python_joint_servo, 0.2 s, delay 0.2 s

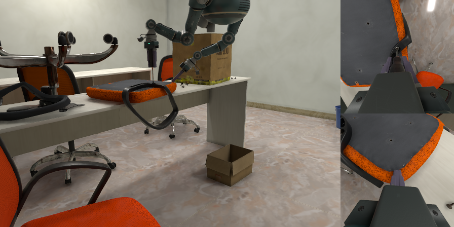R joints 6 -12 -43 56 1 -24 -8, 304 131 832, 46 53 -71, 76 -65 0, 0. L joints 22 -8 52 109 -24 -116 -140, 241 356 951, 0 -2 -100, -99 -16 0, 30. Torso joints 705. Camera -1031 1351 1075, 72 -64 -25, -67 -74 -1
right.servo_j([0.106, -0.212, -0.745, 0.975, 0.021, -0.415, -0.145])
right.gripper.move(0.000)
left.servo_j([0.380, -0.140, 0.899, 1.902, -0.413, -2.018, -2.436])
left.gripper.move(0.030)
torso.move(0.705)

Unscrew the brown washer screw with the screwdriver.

right.servo_j([0.134, -0.240, -0.735, 0.884, 0.011, -0.382, -0.140])
left.servo_j([0.435, -0.196, 0.959, 1.917, -0.508, -1.971, -2.273])
left.gripper.move(0.000)
torso.move(0.704)
